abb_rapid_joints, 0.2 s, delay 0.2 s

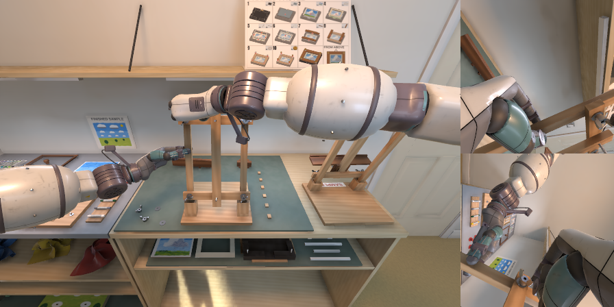R joints 126 35 -93 109 49 -20 -21, 783 141 1265, 88 33 -34, -31 94 10, 0, tips 30 55 100, 25 64 155, 8 54 93. L joints 110 62 -105 101 -126 -21 -42, 792 158 1121, 6 -98 20, -96 0 27, 1, tips 22 -44 153, 25 -74 155, 9 -56 78. Torso joints 461. Base. Head 0 30. Camera 216 0 1444, 87 0 -50, 0 -100 0
T_ROB_R: MoveAbsJ [125.8,34.7,-92.6,108.6,48.8,-20.0,-20.9], vmax, fine, tool0;
T_ROB_R: g_MoveTo 0.0;
T_ROB_R: Set_thumb [30.0,54.7,99.7];
T_ROB_R: Set_index [25.1,64.0,154.7];
T_ROB_R: Set_middle [8.3,54.4,93.1];
T_ROB_L: MoveAbsJ [109.8,61.5,-104.6,101.0,-126.4,-21.0,-42.2], vmax, fine, tool0;
T_ROB_L: g_MoveTo 0.7;
T_ROB_L: Set_thumb [22.5,-43.8,153.2];
T_ROB_L: Set_index [24.5,-73.9,154.6];
T_ROB_L: Set_middle [8.9,-55.9,78.2];
Set_torso [460.6];
Set_base [0.0,0.0,0.0];
Set_head [0.1,30.1];

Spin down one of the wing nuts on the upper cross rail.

T_ROB_R: MoveAbsJ [123.9,36.9,-92.5,110.4,47.1,-19.5,-21.0], vmax, fine, tool0;
T_ROB_R: Set_thumb [30.0,54.9,99.3];
T_ROB_R: Set_index [25.6,62.2,154.7];
T_ROB_R: Set_middle [8.2,53.9,93.2];
T_ROB_L: MoveAbsJ [109.9,61.6,-104.7,100.9,-126.5,-21.2,-42.0], vmax, fine, tool0;
T_ROB_L: g_MoveTo 0.0;
T_ROB_L: Set_thumb [26.9,-66.6,145.2];
T_ROB_L: Set_index [27.9,-51.3,146.6];
T_ROB_L: Set_middle [8.8,-55.9,78.1];
Set_base [0.0,0.1,0.0];
